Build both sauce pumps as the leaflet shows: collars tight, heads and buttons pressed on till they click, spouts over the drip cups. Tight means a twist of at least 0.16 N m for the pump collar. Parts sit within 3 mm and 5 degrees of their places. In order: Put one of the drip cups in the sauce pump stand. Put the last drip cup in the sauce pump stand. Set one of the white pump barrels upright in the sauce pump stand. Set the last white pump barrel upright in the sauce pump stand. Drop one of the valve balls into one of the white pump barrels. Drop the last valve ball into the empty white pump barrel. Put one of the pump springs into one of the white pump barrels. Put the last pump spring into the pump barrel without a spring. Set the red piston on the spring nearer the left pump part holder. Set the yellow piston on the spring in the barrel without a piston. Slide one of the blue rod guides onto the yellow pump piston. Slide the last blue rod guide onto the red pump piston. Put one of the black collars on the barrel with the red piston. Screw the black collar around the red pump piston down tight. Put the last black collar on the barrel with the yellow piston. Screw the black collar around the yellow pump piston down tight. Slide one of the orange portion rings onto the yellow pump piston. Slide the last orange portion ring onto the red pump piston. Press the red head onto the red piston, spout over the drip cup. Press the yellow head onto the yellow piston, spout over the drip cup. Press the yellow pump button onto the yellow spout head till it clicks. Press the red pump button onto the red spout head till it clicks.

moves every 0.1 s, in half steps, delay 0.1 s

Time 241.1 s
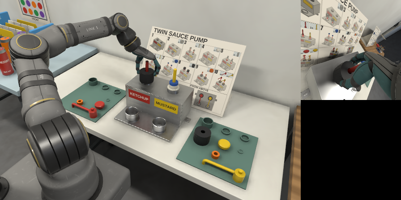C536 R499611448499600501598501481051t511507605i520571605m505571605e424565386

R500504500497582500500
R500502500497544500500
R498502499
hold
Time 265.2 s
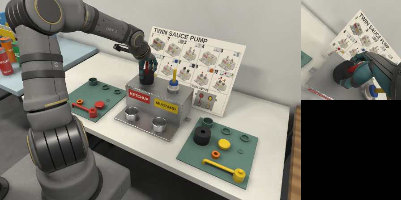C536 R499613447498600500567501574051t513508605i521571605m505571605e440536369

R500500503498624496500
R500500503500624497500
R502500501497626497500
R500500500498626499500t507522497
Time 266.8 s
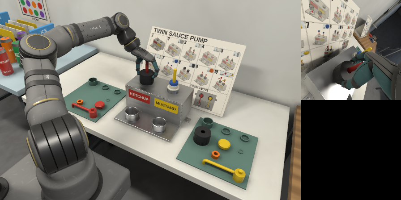C536 R499613447500600502593501464050t506509604i520572606m504571605e428566389

hold
hold
hold
R502504501500500500500
hold
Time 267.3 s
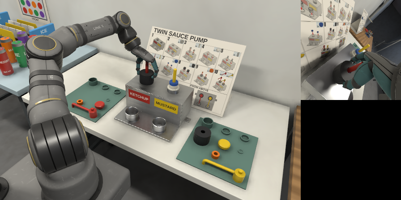C536 R499613447500600502589501455049t504509604i520571606m505571605e431568391

hold
Ri497488498m499490498
Rt515519498i498490499m499491499
Rt507508500i499496500m500496500
Rt500499500i500500501m500501500
Ri500501500m500501500
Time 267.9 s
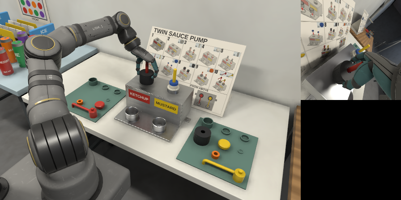C536 R499613447500600502590501457050t504509604i520572605m504571605e430567390

Rt502498500i500502500m500502500
Rt502498500i500502500m500502500
Rt502496500i500504500m500504500
Rt505490501i500508500m501508500
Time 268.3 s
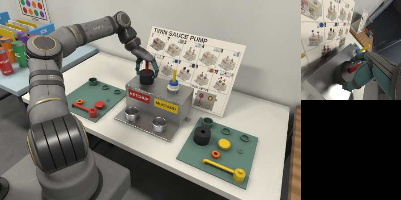C536 R499613447500600502590501455055t504506603i520574606m504573605e431568391

Rt506493501i500506500m501506500
Rt506497501i500502500m501503500
hold
Rt503501500
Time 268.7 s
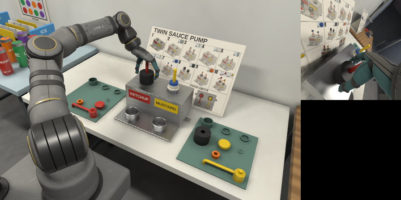C536 R499613447500600502589501455069t510498604i520581606m505580605e431568391

hold
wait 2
R502472501500504500500t500499500i500501499m500501500
R502442501
R503414503500498500500
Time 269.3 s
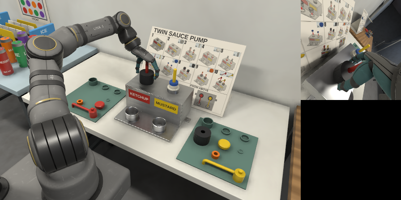C536 R499612447500600501589501455068t513499604i520580606m505580605e431568391

R503408500500490500500
R505414497500476500500
R510424488500464500500
R524446476500456500500
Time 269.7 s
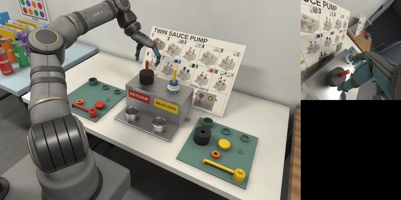C536 R499597448500600502591501459070t512498604i520581605m506580605e434561389

R536462462500454500500
R545480454498454499500e479454458
R549492450498454499500e483454456
R550504448498454499500e491454455
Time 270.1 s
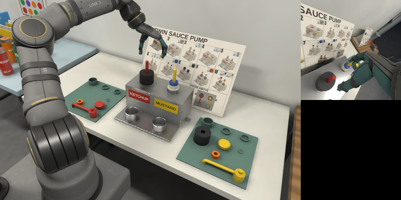C536 R504588442499600502599501485070t512498604i520581605m506580605e430552382

R550510448500456500500
R550516448500456500500
R549518450501456498500
R546522450501454498500
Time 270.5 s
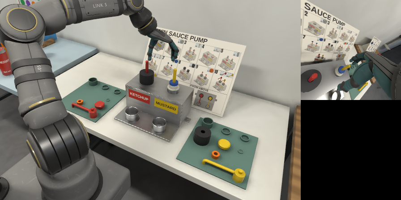C536 R513589434499600501599501512070t512498604i520581605m506581605e430544374

R546524450500454500500
R548526451500454500500
R548528451498454499500
R546530453500454500500
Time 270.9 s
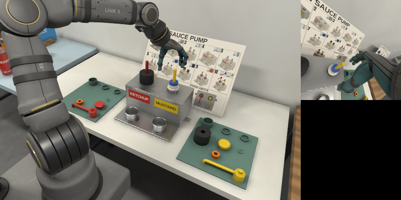C536 R521593425499600501592501539070t512498604i520581605m506581605e438534364

R543534453500454500500
R545536454500454500500
R544534456501454498500
R544534456501454498500
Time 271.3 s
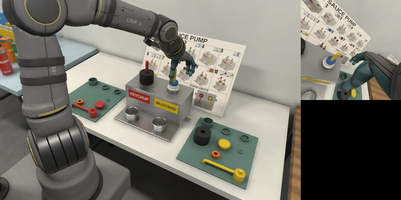C536 R529598417499600500578501563070t512498604i520581605m506581605e452527353

R542536455501454498500
R541540456500454500500
R542544457498454499500
R541546459500454500500
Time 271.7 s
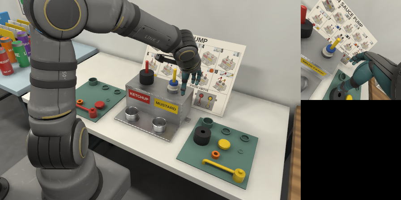C536 R536604409499600501558500582070t512498604i520581605m506581605e462526350

R540548460501454498500
R537550463501454498500
R536554465501454498500
R533558468500454500500
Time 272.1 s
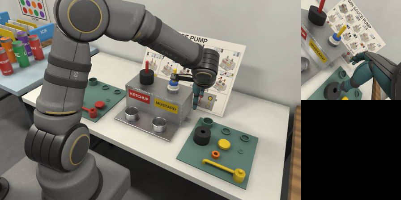C536 R543612402500600501533500594070t512498604i520581605m506581605e471530356

R530560468500454500500
R524562473500454500500
R520566477501454498500
R513566485500460500500
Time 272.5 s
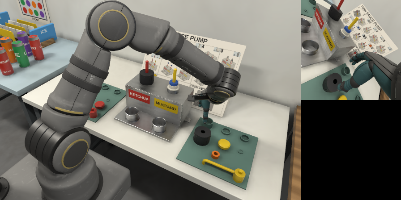C536 R548622397500600500506500600070t512498604i520581605m506581605e482538362

R511560491500468500500e544544520
R504540495500480500500
R501520498
hold
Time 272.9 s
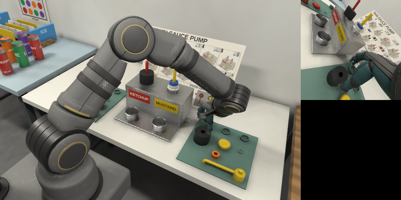C536 R550632395500600501485499599070t512498604i520581605m506581605e491545365

hold
hold
R500518500498500499500
R501532498498498499500
R501546498
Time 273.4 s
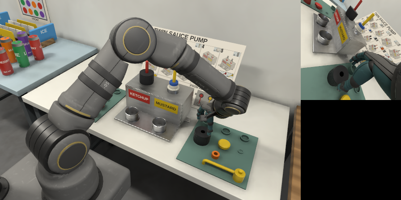C536 R550633395500600501483499599070t512498604i520581605m506581605e491546365

R500544500
R500538500
R500528500
R500518500
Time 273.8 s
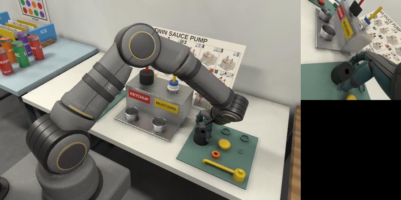C536 R550640395500600500483500598070t512498604i520581605m506581605e494549366

hold
hold
hold
Rt500503500i500495500m500497500
Rt500505500i500493500m500495500
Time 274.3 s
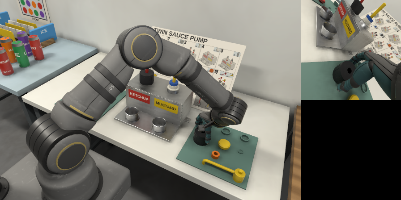C536 R550642395500600500483500598070t512498604i520581605m506580605e495550366

Rt500505500i500493500m500495500
Rt500505500i500493500m500495500
Rt500505500i500494500m500495500
Rt500505500i500494500m500495500
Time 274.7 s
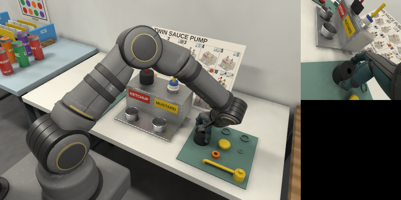C536 R550642395500600500483500598056t513504604i520572605m505574605e495550366

Rt500499500i500500501m500495500
Rt500499500m500495500
Rt500505500i500497500m500499500
Rt501513500i499494499m500498499
Rt501519499i499492499m500495499
Rm500493499
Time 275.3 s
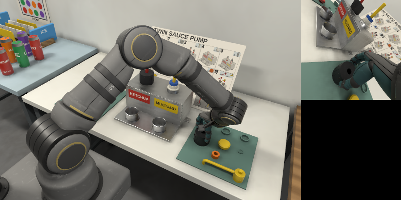C536 R550642395500600500483500598052t513505604i520570605m505571605e495550366

Ri499491500
Rm500492499
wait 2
R500480500500498500500
R500452500500494500500
R497414503500488500500
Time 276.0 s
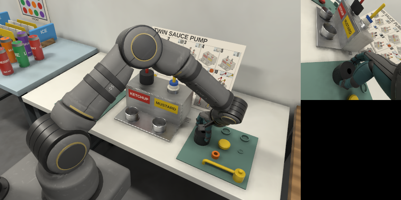C536 R550640395500600500482500598051t513506605i520570606m505570605e494550366

R495390509500480500500
R490374518500476500500e465464488
R485368524499474502500
R477372536499474502500
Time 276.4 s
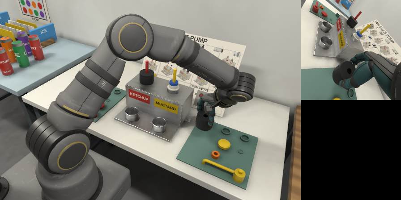C536 R549621397501600500471500596051t513506605i520570606m505570605e490543364

R471376546499474502500
R462386559500474500500
R451396571500474500500
R443410583500474500500
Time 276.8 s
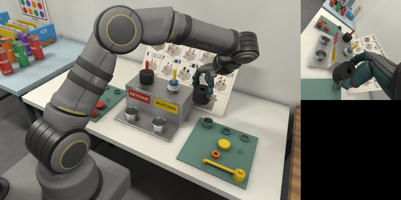C536 R544599405501600500456500590051t513506605i520570606m505570605e484539362

R437426594502474501500
R432448603502474501500
R431468607502474501500e490520539
R438492592500480500500
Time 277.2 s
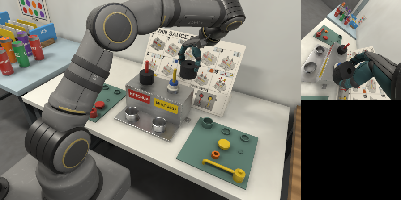C536 R533587421501600500443500582051t513506605i520570606m505570605e481538364

R454510571500486500500
R474516539
R490510518502496501500
hold
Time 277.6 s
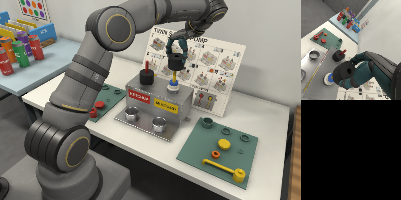C536 R525587433501600500436501577051t513506605i520570606m505570605e480542370

hold
R501502498
R501504498
R500518500
R499534502t499516499i500491499m500493499
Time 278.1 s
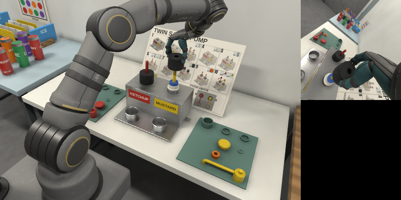C536 R525587433500600500436500577051t513506605i520570606m505570605e480542370

R499546502
R500550500
R500552500
R500552500t502516499
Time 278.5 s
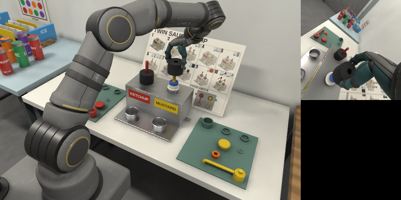C536 R525594433500600500436500577051t511506604i521569605m505570605e480542371

R500552500
R500552500
R500550500
R500544500
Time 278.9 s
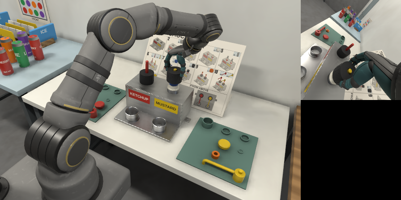C536 R525602433500600500436500577051t511506605i521569605m505570605e480543372

R500530500
Rt503517499i498492499
hold
hold
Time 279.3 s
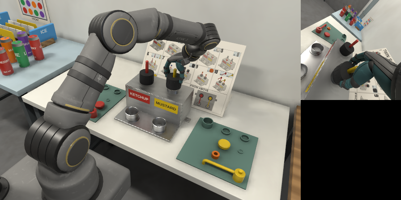C536 R525608433500600500436500577051t512506605i521570605m505570605e481544373

hold
R501504498
R501508498
R501512498
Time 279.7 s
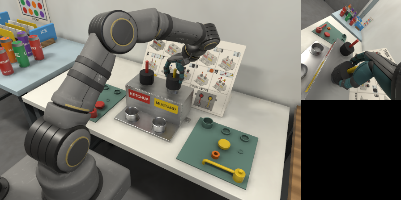C536 R525608433500600500436500577051t513506605i520570605m505570605e480544373

R500514500
R500514500
Rt500516499
hold
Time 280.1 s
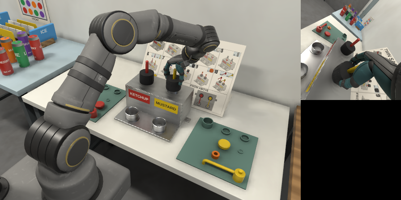C536 R525610433500600500436500577051t513506605i520570605m505570605e481545373

R500502500
hold
hold
hold
